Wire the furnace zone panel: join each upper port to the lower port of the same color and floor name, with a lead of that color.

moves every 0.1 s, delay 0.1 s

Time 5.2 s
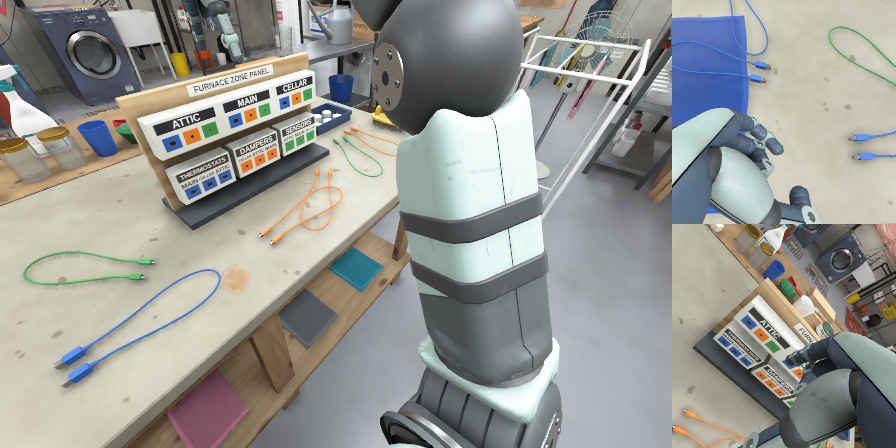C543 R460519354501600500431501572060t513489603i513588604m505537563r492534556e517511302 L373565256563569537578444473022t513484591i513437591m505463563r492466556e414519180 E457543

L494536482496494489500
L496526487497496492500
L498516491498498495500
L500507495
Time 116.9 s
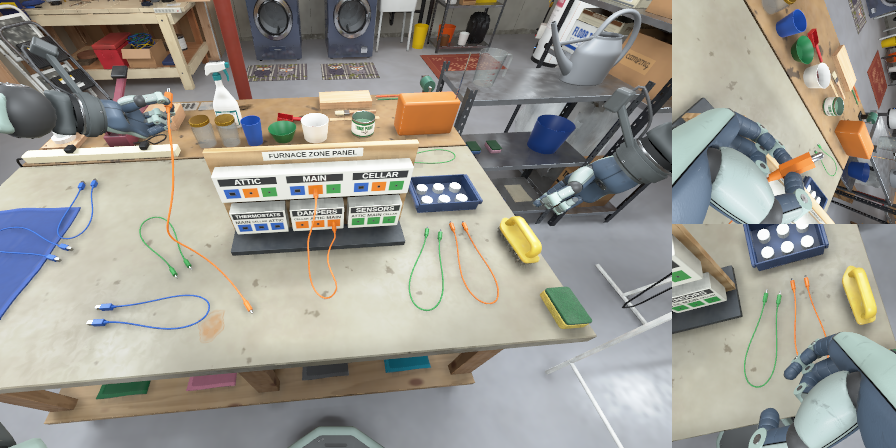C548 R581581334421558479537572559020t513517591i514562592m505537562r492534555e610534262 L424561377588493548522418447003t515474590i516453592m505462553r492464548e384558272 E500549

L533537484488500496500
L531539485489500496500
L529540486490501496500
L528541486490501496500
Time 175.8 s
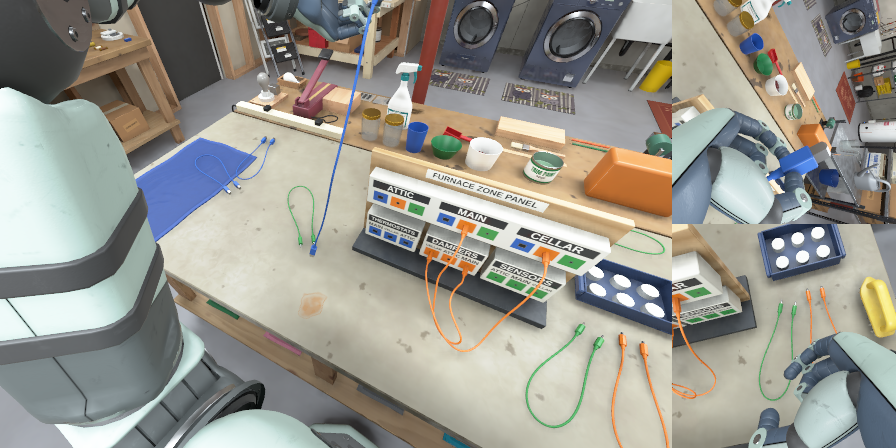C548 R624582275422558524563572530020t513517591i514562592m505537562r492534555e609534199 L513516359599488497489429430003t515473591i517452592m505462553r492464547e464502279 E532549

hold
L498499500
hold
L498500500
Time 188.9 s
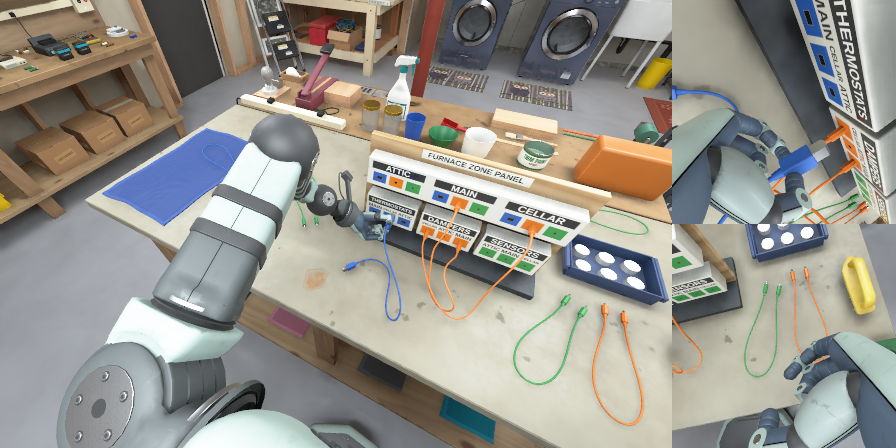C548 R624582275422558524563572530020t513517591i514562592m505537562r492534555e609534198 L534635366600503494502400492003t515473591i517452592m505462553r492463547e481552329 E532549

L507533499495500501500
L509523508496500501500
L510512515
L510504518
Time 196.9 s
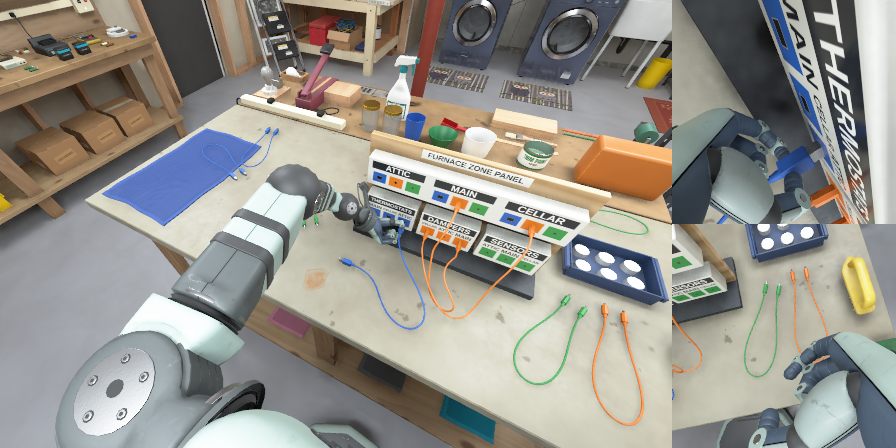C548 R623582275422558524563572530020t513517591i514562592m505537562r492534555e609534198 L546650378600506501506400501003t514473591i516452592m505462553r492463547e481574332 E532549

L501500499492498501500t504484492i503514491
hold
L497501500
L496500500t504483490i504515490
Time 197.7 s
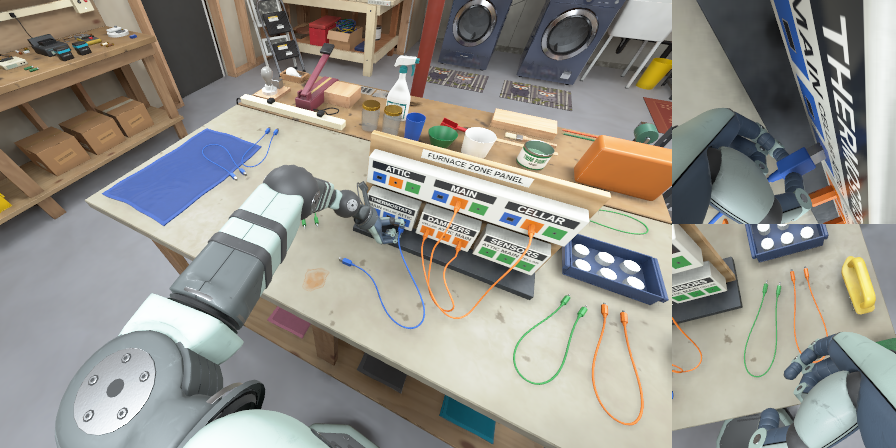C548 R624582275422558524563572530020t513517591i514562592m505537562r492534555e609534199 L546649379600508503508401510003t515473591i515452592m505462553r492463547e480575333 E532549

L501498499
L502499498
L502500498t502484491i503515490
L501501499t503482490i504516489
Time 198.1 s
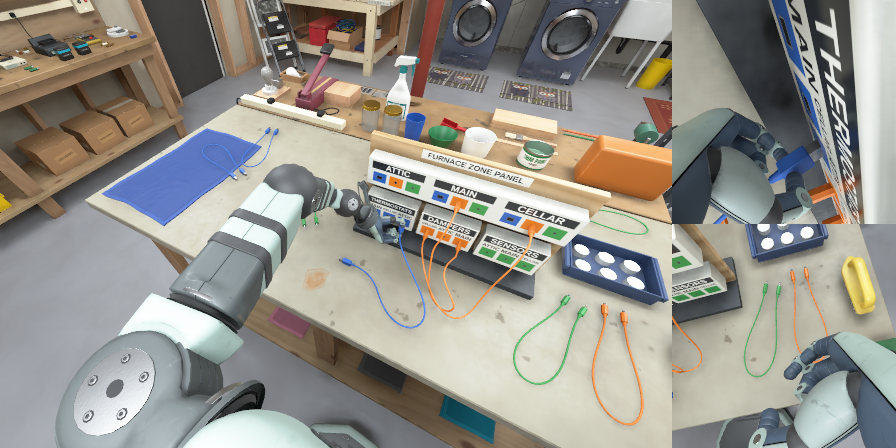C548 R624582275422558524563572530020t513517591i514562592m505537562r492534555e609534199 L546649379600508503507401510003t515473591i515452592m505462553r492463547e480574333 E532549

L499501500
L497500500
hold
hold
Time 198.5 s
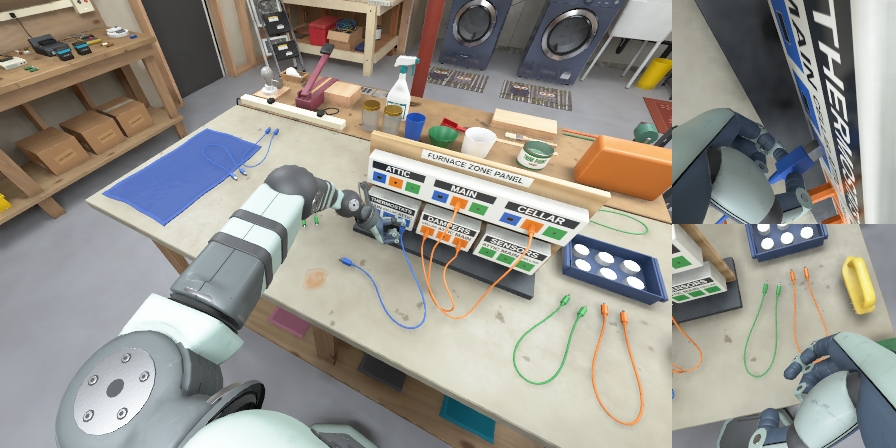C548 R624582275422558524563572530020t513517591i514562592m505537562r492534555e609534199 L547649379600508503507401510003t515473591i515452592m505462553r492463547e480575333 E532549

L498500500
hold
L497501502499498500500
L497502504498497500500
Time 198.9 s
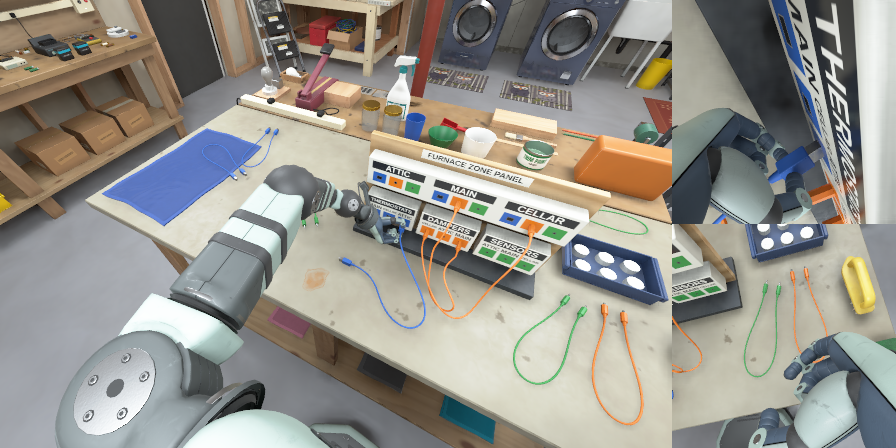C548 R624582275422558524563572530020t513517591i514562592m505537562r492534555e609534199 L546649379600508503507401510003t515473591i515452592m505462553r492463547e480575333 E532549

L497502504
hold
L499499499
L500499499
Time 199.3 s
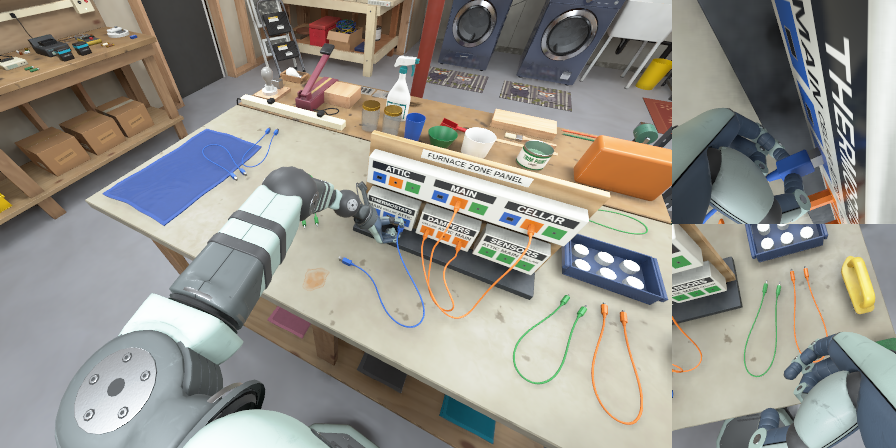C548 R624582275422558524563572530020t513517591i514562592m505537562r492534555e609534199 L546650380600508506507401512003t514473591i515452592m505462553r492463547e479576333 E532549

L500500499500501500500
hold
hold
hold
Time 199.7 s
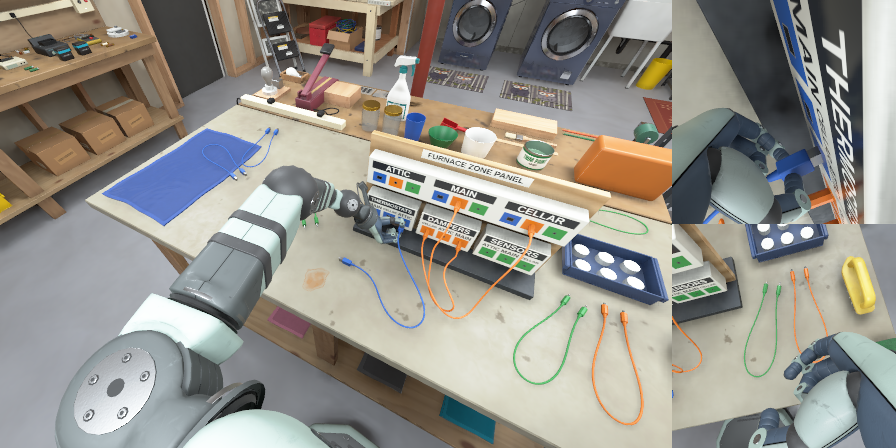C548 R624582275422558524563572530020t513517591i514562592m505537562r492534555e609534199 L546650380600508505507401512003t514473591i515452592m505462553r492463547e479575333 E532549

hold
L499500501503494500500
L498501502505489500500t503484492i503514491
L498500501504488500500t504486492i503513491
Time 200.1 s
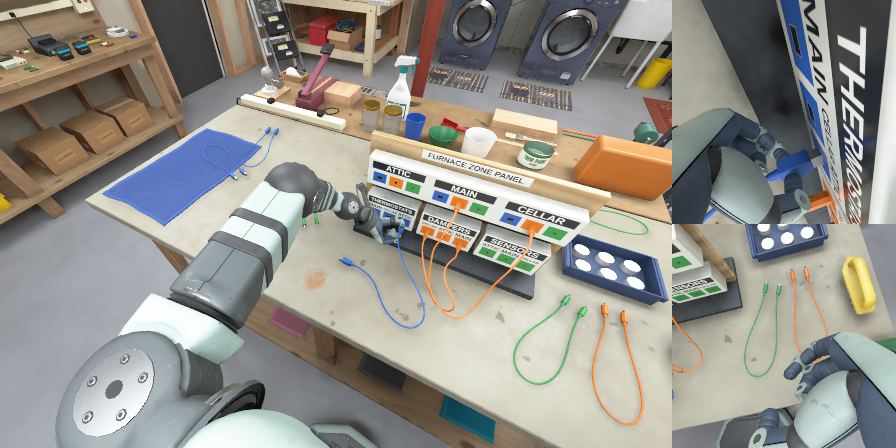C548 R624582275422558524563572530020t513517591i514562592m505537562r492534555e609534199 L546650380599508511507401509003t514473591i515452592m505462553r492463547e481573333 E532549

L498499500502489500500t502486493i503513492
hold
Lt502487494
L499499501500505500500t502491496i502509495
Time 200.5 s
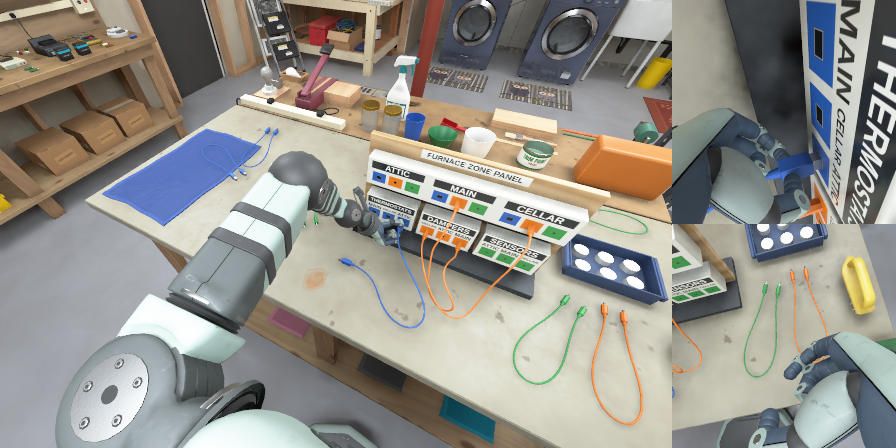C548 R623582275422558524563572530020t513517591i514562592m505537562r492534555e609534199 L545650380597507523506400508003t513473591i515452593m505462553r492463547e483567331 E532549

L499499501499509500500t502494497i502507496
L498499500499507500500t502493497
Lt502492497i501508496
Lt502491496i501509495
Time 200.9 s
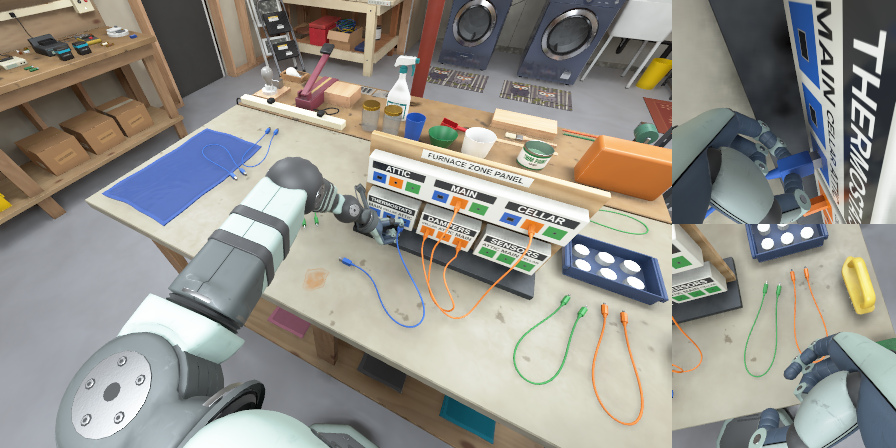C548 R624582275422558524563572530020t513517591i514562592m505537562r492534555e609534198 L546650380599508514507401508003t514473591i517452593m505462553r492463547e482570332 E532549

Lt502490496
L499499500t502489495i501510494r500501501
L501499502499500500500t503482490i502517488m500501502
L502499504498499500500t504474483i503523480
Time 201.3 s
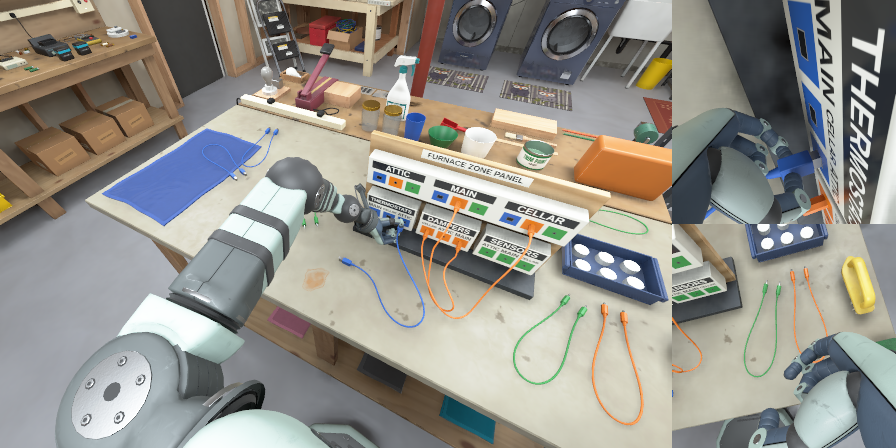C548 R624582275422558524563572530020t513517591i514562592m505537562r492534555e609534199 L546650380599508514507401508003t514473591i518452593m505462553r492464547e482571332 E532549

L501498505498499500500t506471479i505526476m500500501
L501498504498500500500m500500499
L502498504t507471478i507527475r500500499
L502498504499500501500
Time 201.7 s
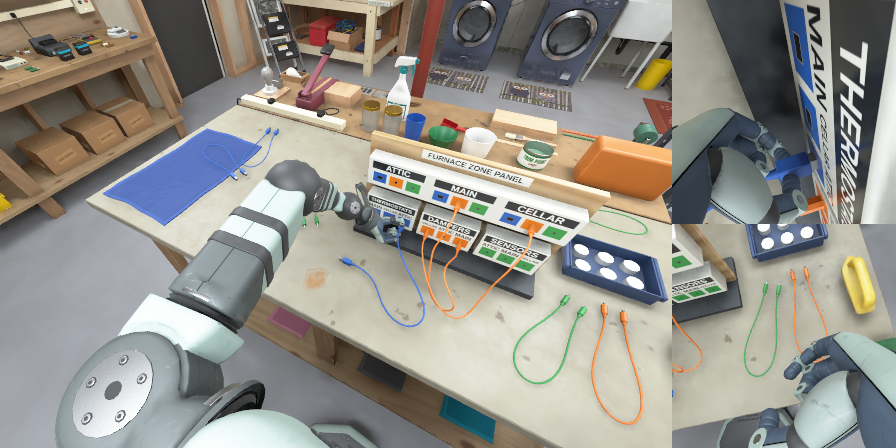C548 R624582275422558524563572530020t513517591i514562592m505537562r492534555e609534199 L546650382599509514507401511002t512472591i515452593m505462554r492464548e481572333 E532549

L502497505499500501500
L502497504499500500500
L501497504499500500500
L501498504i508529473
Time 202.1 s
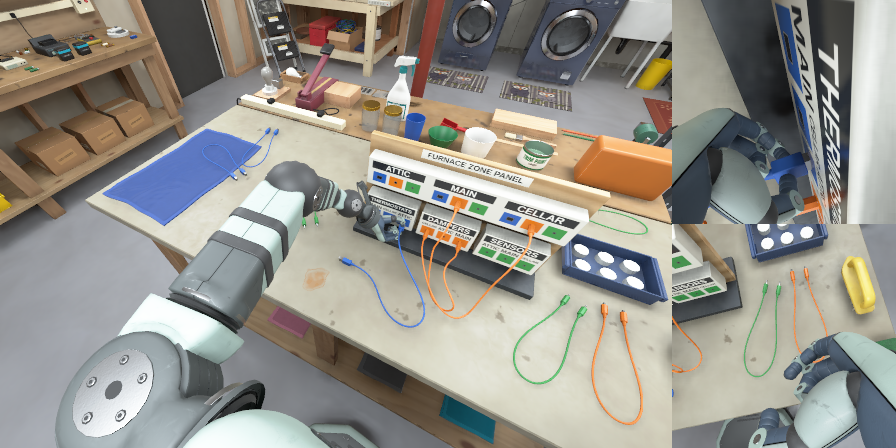C548 R624582275422558524563572530020t513517591i514562592m505537562r492534555e609534199 L547649382598510514508401513001t510471590i515451594m505463553r492464547e481573333 E532549

L501497504
L501497504
L502497504
L503497504
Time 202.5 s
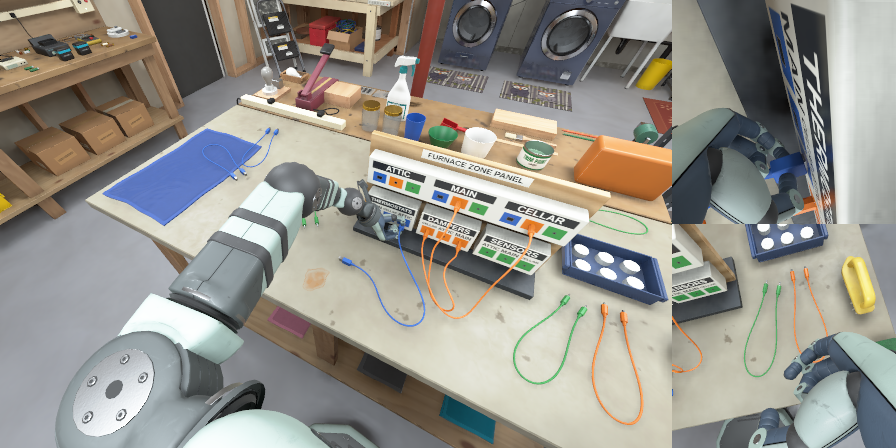C548 R624582275422558524563572530020t513517591i514562592m505537562r492534555e609534199 L547649383598511514509401514001t510470590i515450594m505463553r492464547e481573333 E532549

L504498504
L504499504
hold
hold
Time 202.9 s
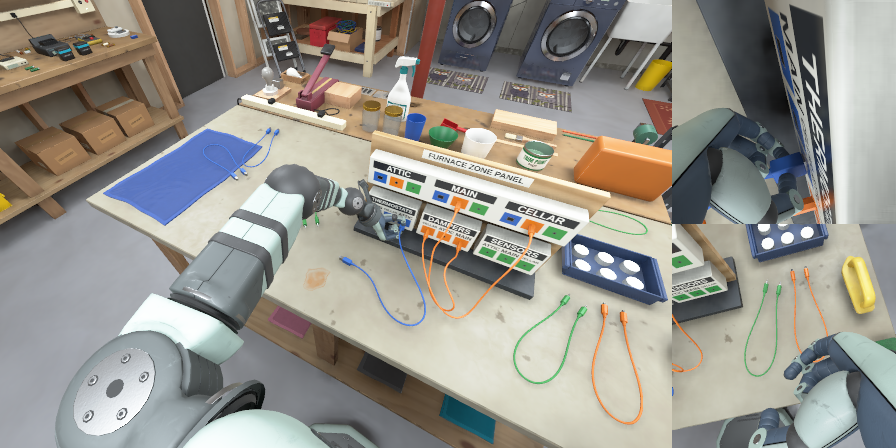C548 R624582276422558524563572530020t513517591i514562592m505537562r492534555e610534200 L548649384598511514509401514001t510470590i515450594m505463553r492464547e481574333 E532549

R499506502501500498500 L503498502
R497514503502499496500 L502498501
R495524504504499493500 L502498499
R493533504506499490500 L501498498t509474480i508528475
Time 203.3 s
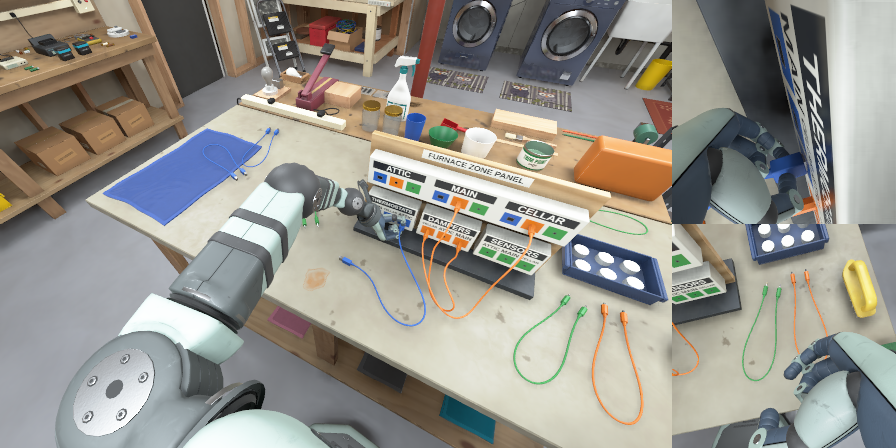C548 R623586276424561525565568532020t513517591i514562592m505537562r492534555e611536197 L547649383598511514509401514001t510470590i515450594m505463553r492464547e481574333 E532549

R491541505507498487500 Lt507480487i505523481m500500502r500500502
R490547506508497485500 L501498498t505494496i502508493m500500505r500502505
R489549506509497485500 L499498497t504506501i499495497m500499506r500501506
R489550506509498485500 L496498496t504509502i499493498m500500505r500500506
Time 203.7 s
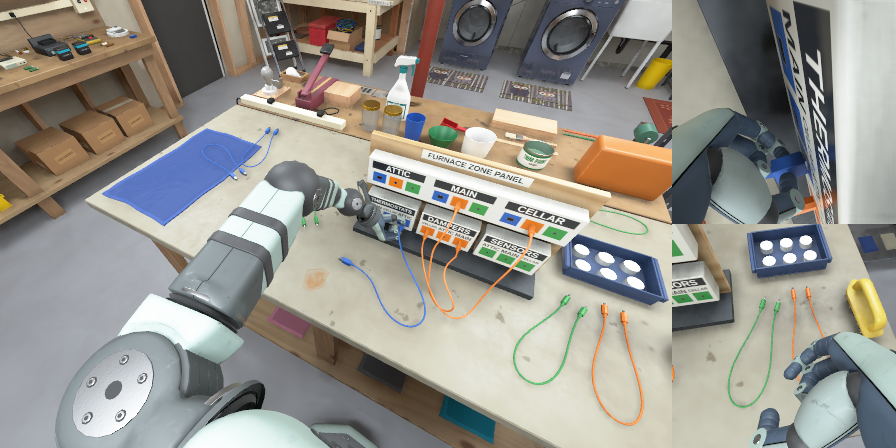C548 R619606279436571530576550542020t513517591i514562592m505537562r492534555e614548189 L547649382598511514509401514001t511470590i516450593m505463556r492466550e481572332 E532549

R489550507509498485500 L490499493t503510502i499493499m500500502r500500507
R489549506509498485500 L484499489t501505500m500500502
R488550506509498484500 L477499484t500500499i500499500m500501503r500501502
R489549506509498484500 L473499479r500500499
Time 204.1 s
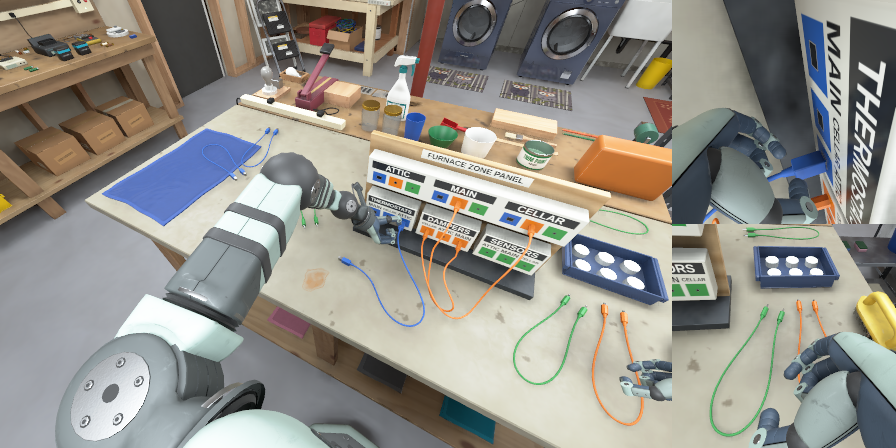C548 R615628282452579538583526550020t513517591i514562592m505537562r492534555e616560185 L542649379598510514508401513014t515479591i514442591m505463560r492466557e480569332 E532549

R491544505508498486500 L470499473
R493538504507498488500 L469498468i500501500r500500499e498480497
R495527502505499491500 L468495466501502501500
R496517501503500494500 L468491466503504501500t499503500i499498500
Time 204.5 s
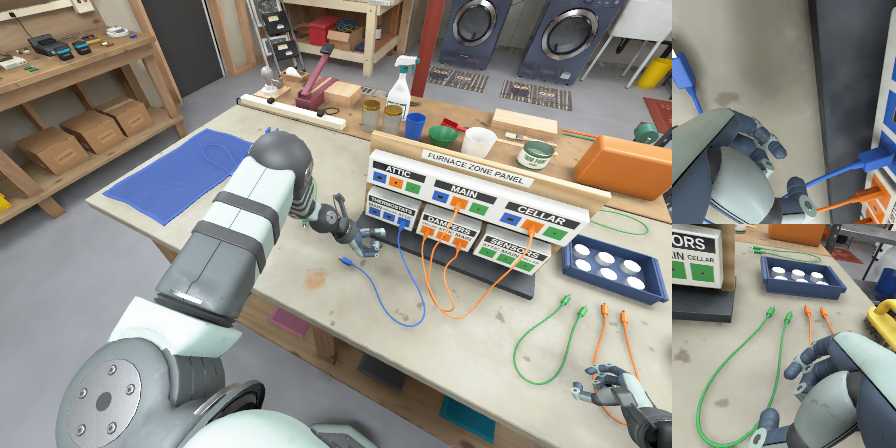C548 R612647285466582546584504554020t513517591i514562592m505537562r492534555e619566190 L530649366598511514509401513012t515478590i515443591m505464562r492466556e478560332 E532549

R497508501 L468485470505507501500t499505500i499495500
L468479475506510502500
L469473480508512503500
L469469483509514504500e496472489
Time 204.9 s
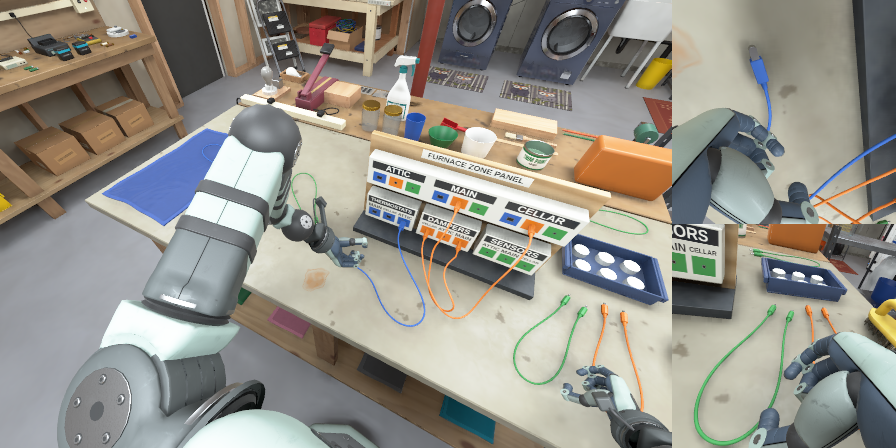C548 R611650286469582548584500554020t513517591i514562592m505537562r492534555e620568194 L516641354599513504513401504018t514482590i514439591m505464563r492466556e475550330 E532549

R500499499 L470468486509515504500e497473488
L473468488510515503500e496474488
L475468492510515503500e496476487
L477468496509515504500
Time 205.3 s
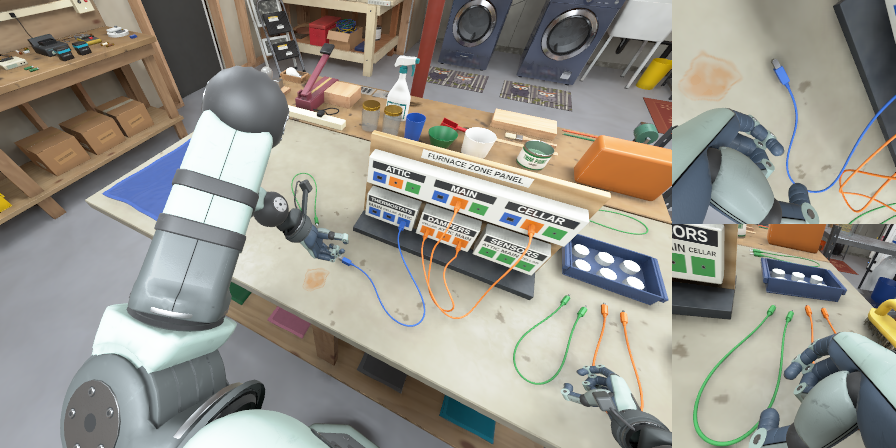C548 R612650286469582548584500554020t513517591i514562592m505537562r492534555e620568194 L504628347597519484517403485019t514483590i514438591m505464563r492466556e473537325 E532549

L479468500509515504500
L481468502510515503500e490478485
L482468502510515503500e486477484
L482468502509514503500
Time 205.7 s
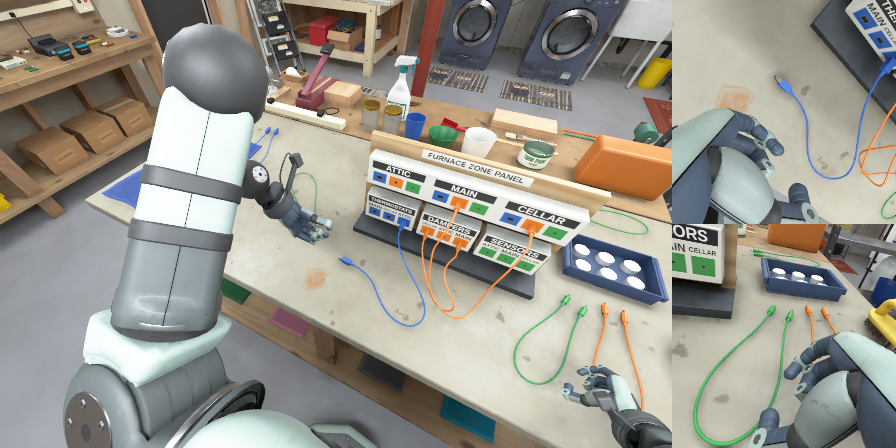C548 R612650286469582548584500554020t513517591i514562592m505537562r492534555e620567194 L495614347590529466518407467019t514483590i514438591m505464563r492466556e471526318 E532549

L483468504509514503500
L485468507510514504500
L487468511510515504500e488487488
L490468515509515503500e484490491
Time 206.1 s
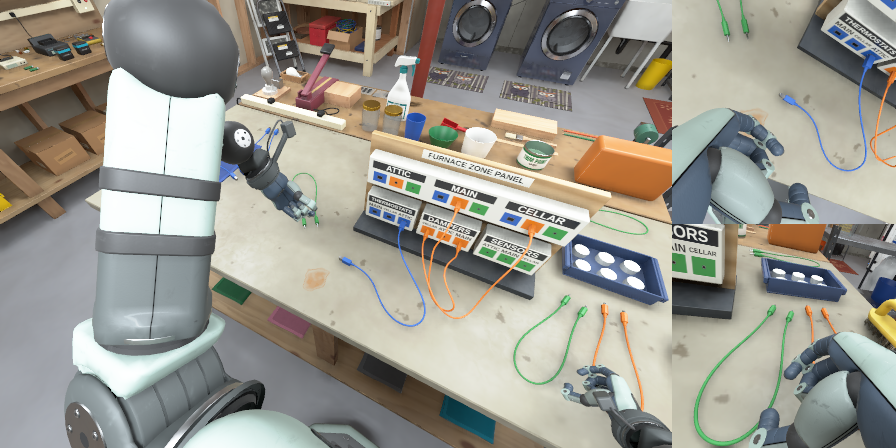C548 R612650286469582548584500554020t513517591i514562592m505537562r492534555e620568194 L488600349579540453514414450019t514483590i514438591m505464563r492466556e467518311 E532549

L491468518510514503500e486494495
L493469519510514503500
L495472518508513503500
L496477515507511503500
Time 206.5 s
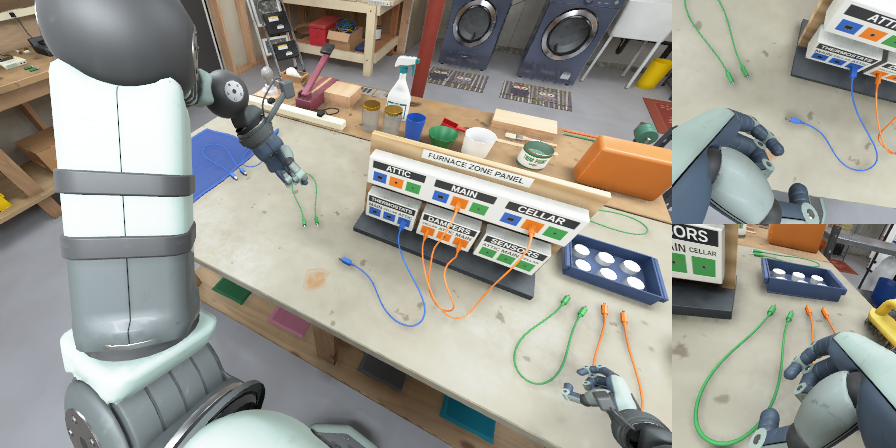C548 R612650286469582548584500554020t513517591i514562592m505537562r492534555e620568194 L484587357565552444506423436019t514483590i514438591m505464563r492466556e461515308 E532549

L497483510505508502500e487500501
L497489505503505501500e488499500
L498494502
hold
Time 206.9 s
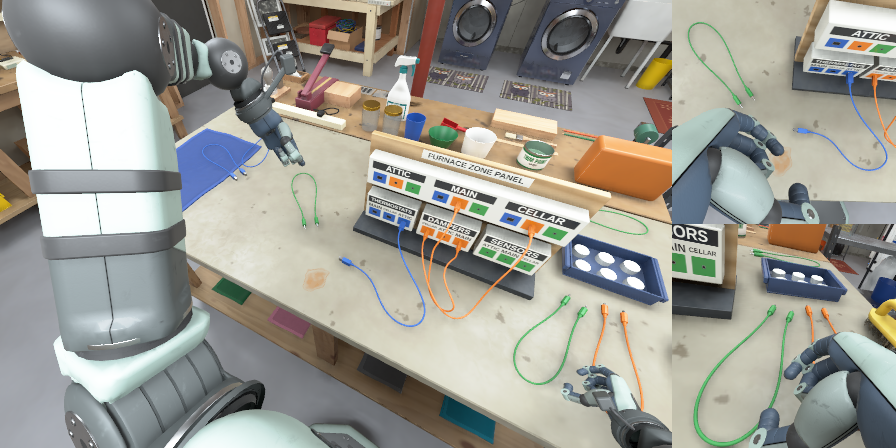C548 R612650286469582548584500554020t513517591i514562592m505537562r492534555e620568194 L482581361557557441501428431019t514483590i514438591m505464563r492466556e456515308 E532549

hold
hold
hold
hold
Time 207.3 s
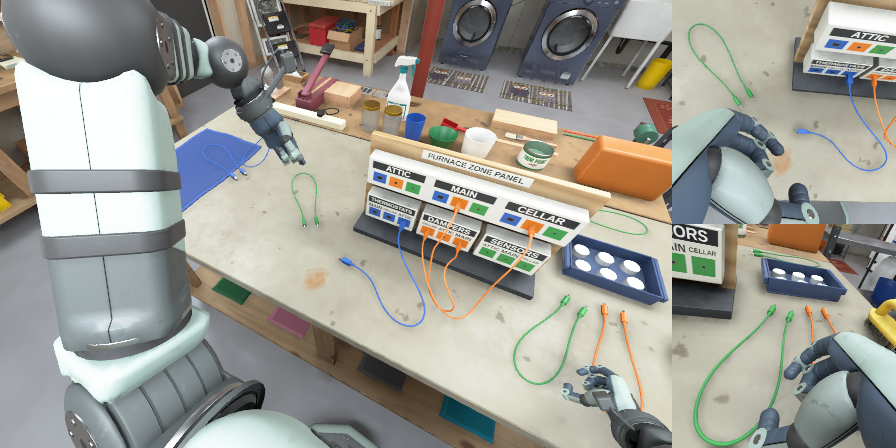C548 R612650286469582548584500554020t513517591i514562592m505537562r492534555e620568194 L482580361557557441501428431019t514483590i514438591m505464563r492466556e456515308 E532549

L499500499
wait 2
L499500499
B500506505
B501516513
B502527522
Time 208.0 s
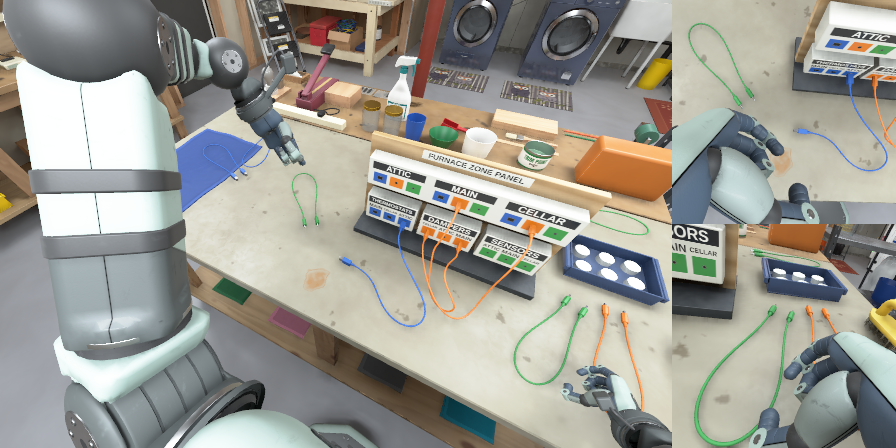C548 R611650286469582548584501554020t513517591i514562592m505537562r492534555e619568195 L482581361557557441501428431019t514483590i514438591m505464563r492466556e455515309 E532549

L493502504500500499500 B503536530
B503545537
B503552542
L498499498 B503558547
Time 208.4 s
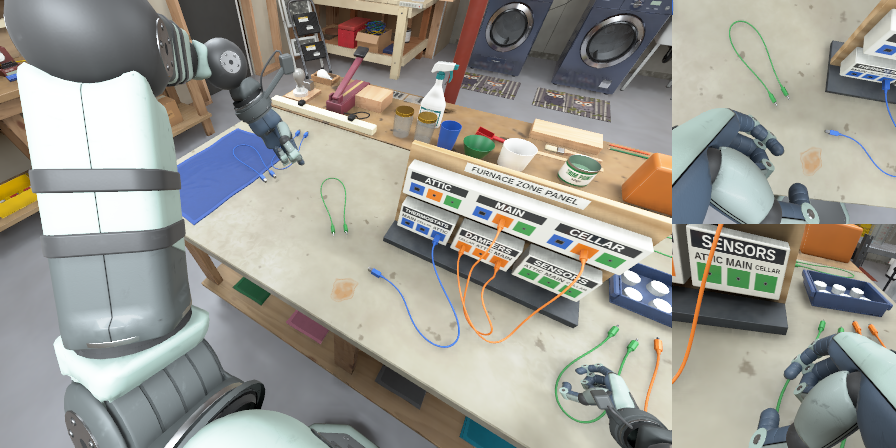C548 R611650286469582548584501554020t513517591i514562592m505537562r492534555e619567195 L482581362557557441501428431019t514483590i514438591m505464563r492466556e454515309 E532549

B503560549
B503561550
B502559549
B502557547
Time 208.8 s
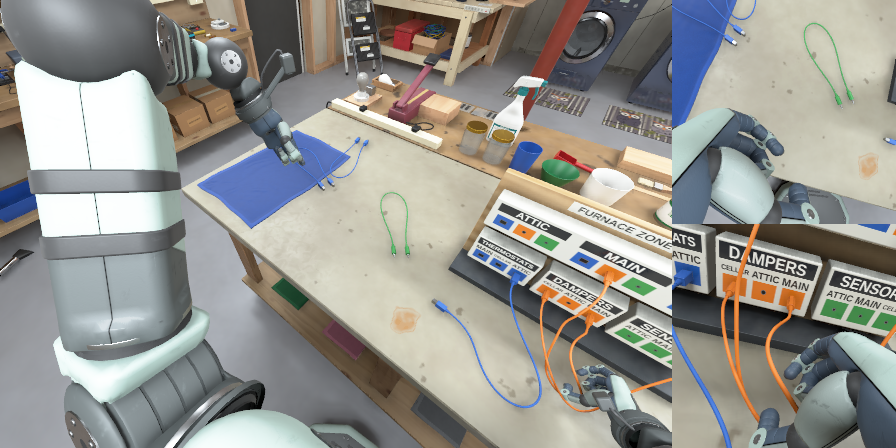C548 R612650286469582548584500554020t513517591i514562592m505537562r492534555e620568194 L482581361557557441501428430019t514483590i514438591m505464563r492466556e456515307 E532549

B503552544
B503544537
Ri500499500 B502536530
B502527522
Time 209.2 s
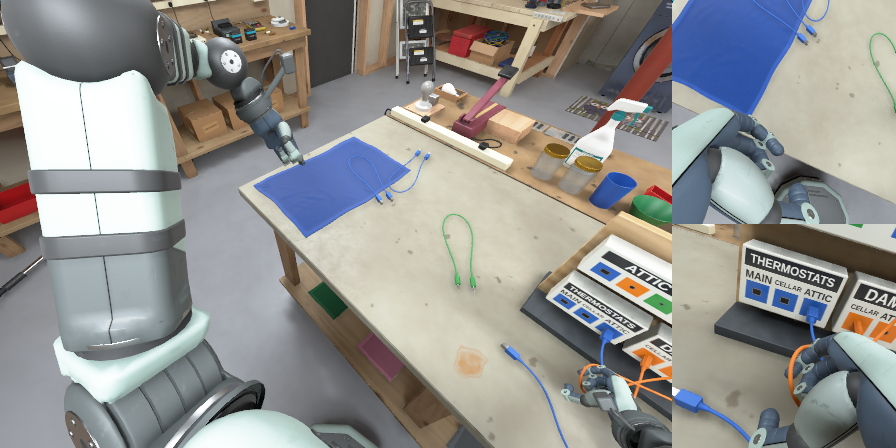C548 R613650285469582548584500554021t513517591i513564592m505537562r492534555e621568193 L483581361558557441501428431019t514483590i514438591m505464563r492466556e457515307 E532549

B501516514
Ri501493499 B500506506
Ri501492499
Ri500498500
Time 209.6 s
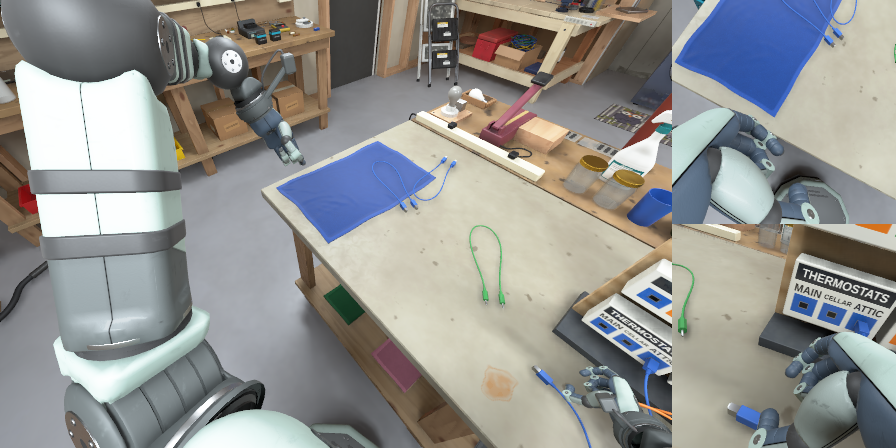C548 R612650285469582548585501553021t513517591i513563592m505537562r492534555e620568194 L483581361557557441501428430019t514483590i514438591m505464563r492466556e456515308 E532549

Ri500501500
hold
Ri500501500
hold
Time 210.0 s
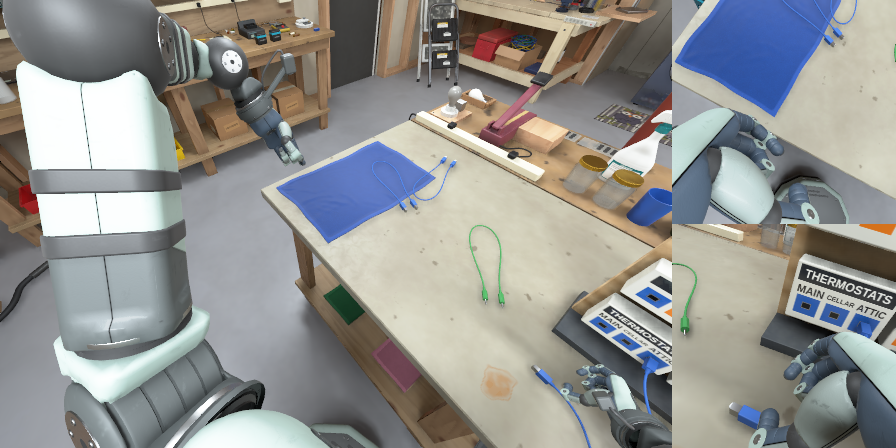C548 R612650286469582548584500554020t513517591i514561591m505537562r492534555e620568194 L482581361557557441501428431019t514483590i514438591m505464563r492466556e456515308 E532549

hold
hold
hold
hold
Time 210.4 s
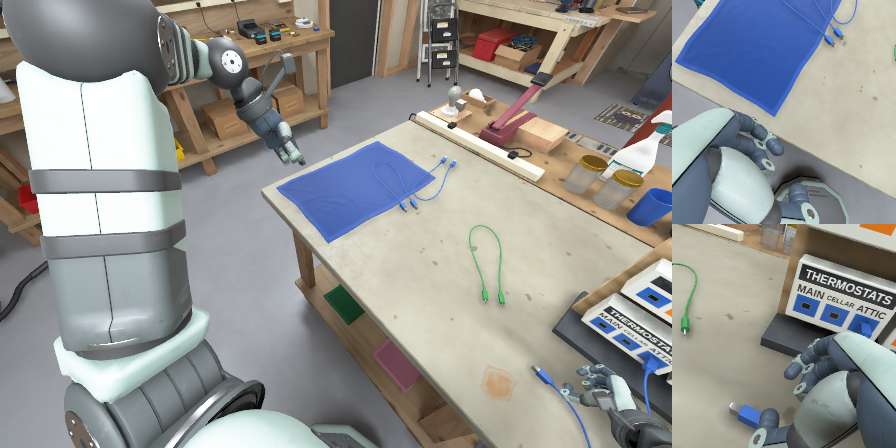C548 R612650286469582548584500554020t513517591i514562591m505537562r492534555e620568194 L482581361557557441501428431019t514483590i514438591m505464563r492466556e456515308 E532549

hold
hold
R498503499
R497507499500499500500
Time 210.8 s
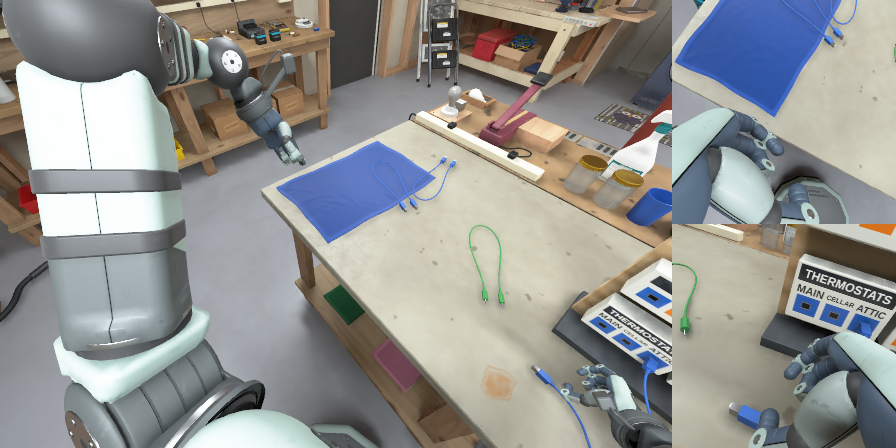C548 R612650286469582548584500554020t513517591i514562591m505537562r492534555e620568194 L482581361557557441501428431019t514483590i514438591m505464563r492466556e456515308 E532549

R498513499500498500500
R499517500
R500518499500499500500
R500517499501499500500
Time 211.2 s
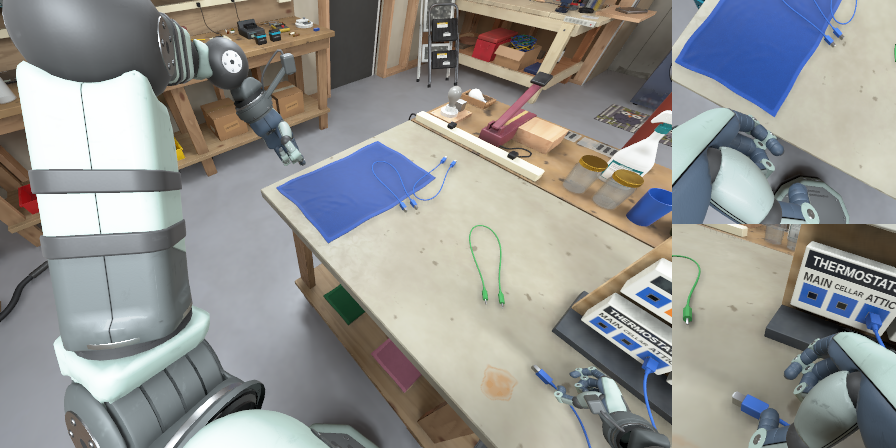C548 R611656286468582547583501556020t513517591i514562591m505537562r492534555e620569198 L483581361557557441501428430019t514483590i514438591m505464563r492466556e456515308 E532549

R500513499501499499500
R500509499
R500504499500500500500
hold
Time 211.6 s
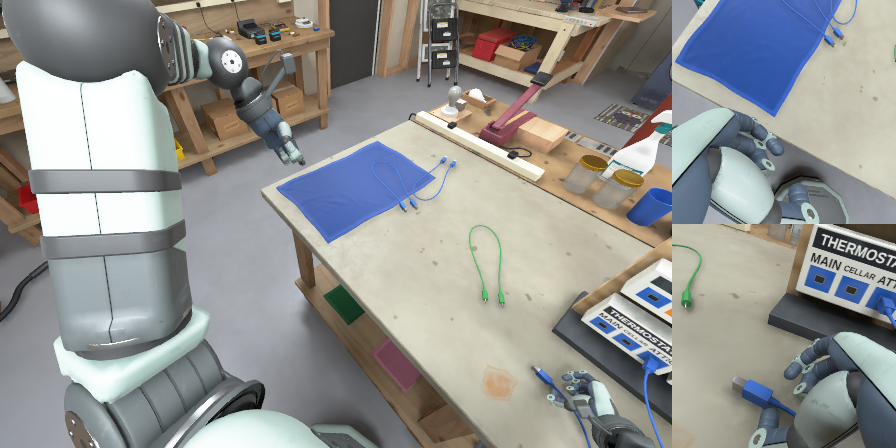C548 R611662286468582547582500557020t513517591i514562591m505537562r492534555e621572202 L482581361557557441501428431019t514483590i514438591m505464563r492466556e456515308 E532549

hold
hold
R499500499t501501500
R499501500t500504499i500497499r500500499
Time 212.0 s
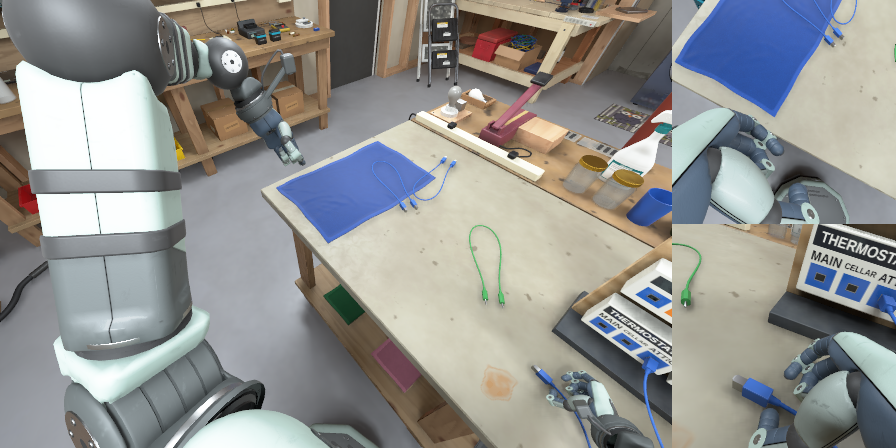C548 R611662286467582547582500557020t513517591i514562591m505537562r492534555e621572202 L482581361557557441501428430019t514483590i514438591m505464563r492466556e456515308 E532549

R499502502t500502500i500498500r500499500
R499502503t500502500r500499500
R499502503t501505499i501495499m500500498r500500499
R499502502t500499500i500499500m500500501r500501500
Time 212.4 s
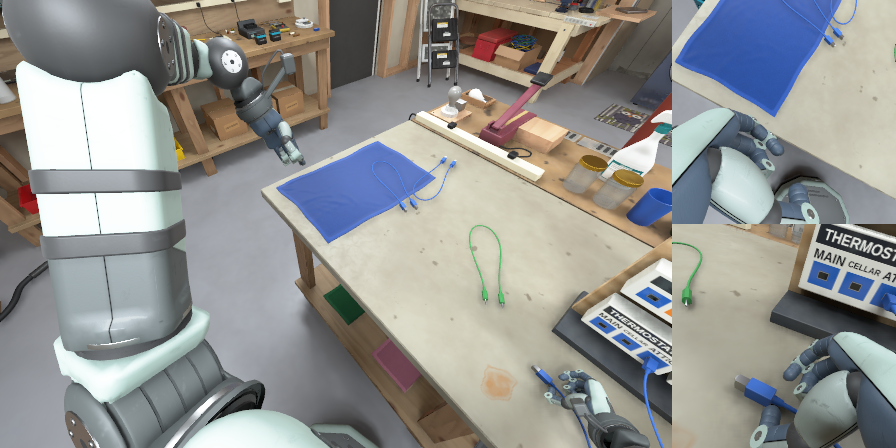C548 R611663287467582547582500557017t513519590i514560591m505537562r492533555e621573204 L482581361557557441501428430019t514483590i514438591m505464563r492466556e456515308 E532549

R499503502t500503499i500496499m500500499r500501499
R499503502t500498501i500502501m500500501r500500501
R499502503
R499503503
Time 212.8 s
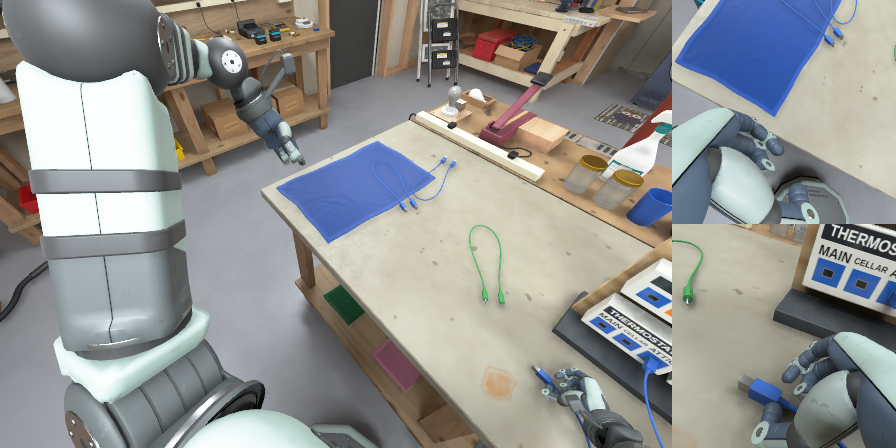C548 R611665288467582547582500557013t514521590i514557591m505537561r492534555e621573207 L482581361557557441501428431019t514483590i514438591m505464563r492466556e456515308 E532549

R499504501
R499504500
R499503499
R500504499
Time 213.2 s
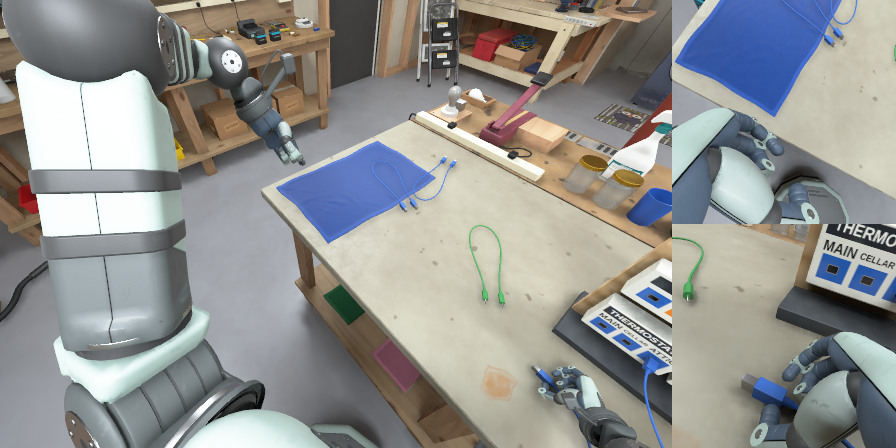C548 R611667289467582547582500557016t514520591i514559592m505537562r492534556e621574209 L482581361557557441501428431019t514483590i514438591m505464563r492466556e456515308 E532549

R500504499
R499502499
R499501499
hold
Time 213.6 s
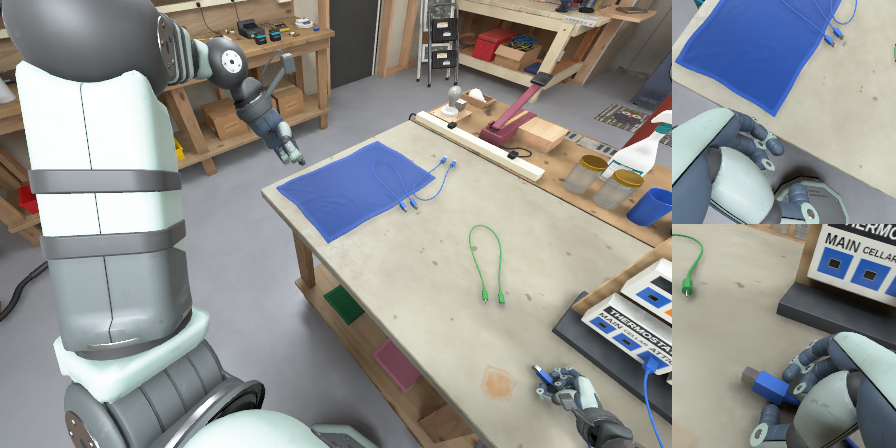C548 R611668289467582547582500557016t514520591i514559592m505537562r492534556e621575210 L482581361557557441501428431019t514483590i514438591m505464563r492466556e456515308 E532549

hold
Rt500502500i500498500
Rt500505500i500495500
hold
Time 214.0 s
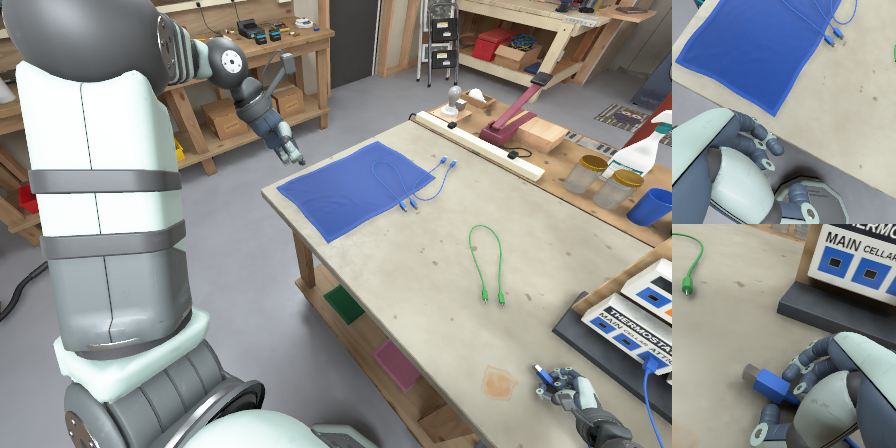C548 R611668289467582547582500557014t514520591i514558592m505537562r492534556e621576210 L482581361557557441501428431019t514483590i514438591m505464563r492466556e456515308 E532549

Ri500495500
Rt501502500i501495500
Ri501495500
Rt500502500i500495500
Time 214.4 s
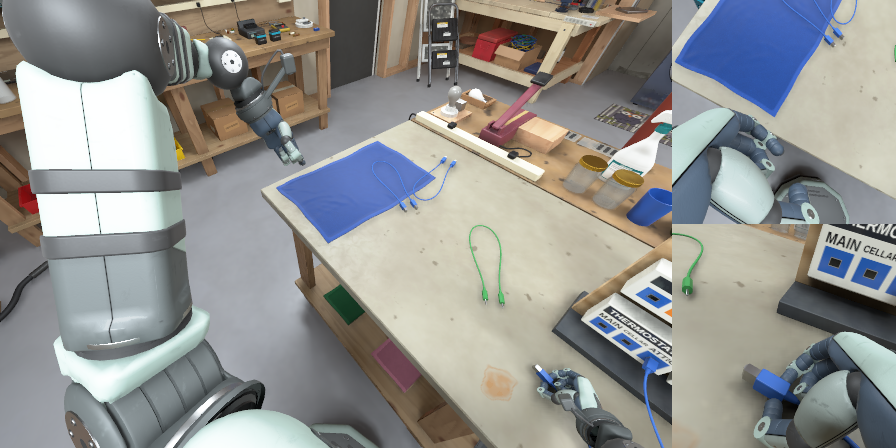C548 R611668289467582547582500557007t514525591i515552592m505537562r492534556e621576210 L482581361557557441501428431019t514483590i514438591m505464563r492466556e456515308 E532549

Rt500503500i500495500
Rt500503500i500499500
Rt500502498i500497498
Rt501506496i502492496m500500498r500500498
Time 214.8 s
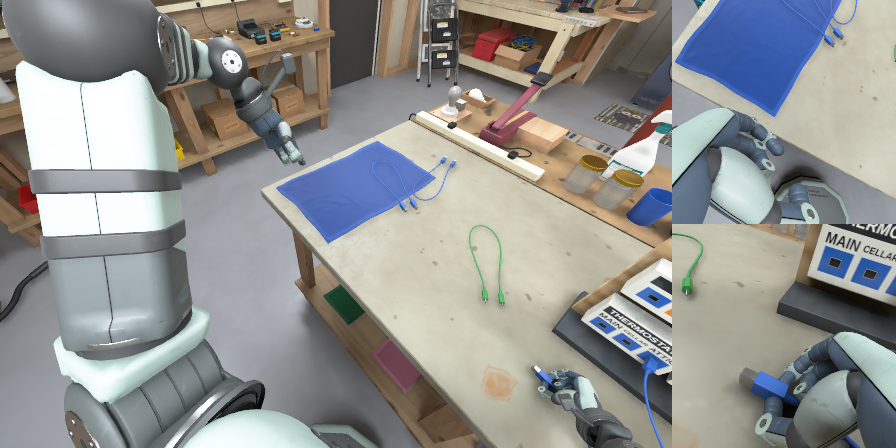C548 R611668289467582547582500557004t515526591i515549592m505537562r492534556e621576210 L482581361557557441501428431019t514483590i514438591m505464563r492466556e456515308 E532549

Rt501510495i502489494m500500497
Rr500500497
Rm500500497
Rr500500498
